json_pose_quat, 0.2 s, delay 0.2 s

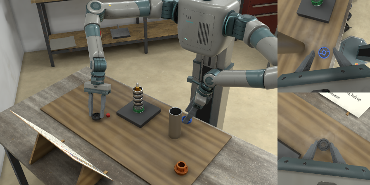R 736 -204 942, 36 17 -92, 42 -91 0, 51. L 460 169 947, 17 -36 -92, -91 -42 0, 77. Base. Camera 1461 748 1913, -60 -54 -58, -65 76 -4
{"right": {"position": [0.736, -0.204, 0.942], "rotation": [0.044, -0.957, -0.212, -0.196], "gripper": 0.051}, "left": {"position": [0.460, 0.169, 0.947], "rotation": [0.107, 0.827, -0.526, 0.171], "gripper": 0.077}, "base": [0.000, 0.000, 0.000]}

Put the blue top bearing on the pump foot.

{"right": {"position": [0.698, -0.174, 1.032], "rotation": [0.057, -0.939, -0.281, -0.191], "gripper": 0.041}, "left": {"rotation": [0.107, 0.827, -0.525, 0.171]}}
